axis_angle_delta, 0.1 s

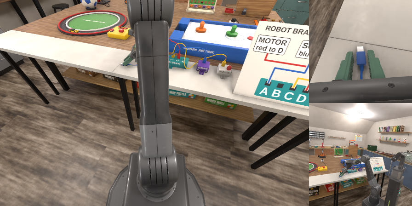R 601 195 24, 0 75 -67, 100 0 0, 25. Base. Camera -90 3 457, 66 3 -75, 4 -100 0

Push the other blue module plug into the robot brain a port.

position: 0.0 0.0 -0.8; rotation: -0.35 -0.05 0.94 0.3
base: 0.0 0.0 0.0
